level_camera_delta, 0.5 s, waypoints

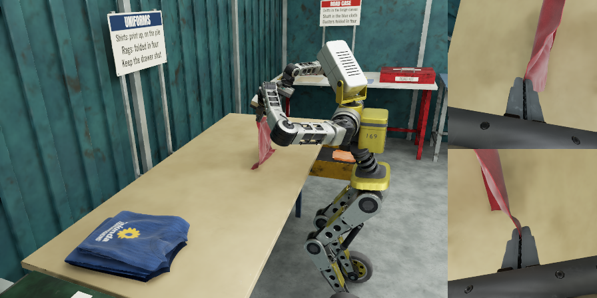R 261 529 1941, -40 91 10, -84 -41 36, 2. L 143 522 1670, -17 82 55, 83 42 -37, 2. Base. Camera 1620, -2 37 93, 100 5 0

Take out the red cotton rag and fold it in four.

R463454516507500518499 L463454516507500517501 B500500500
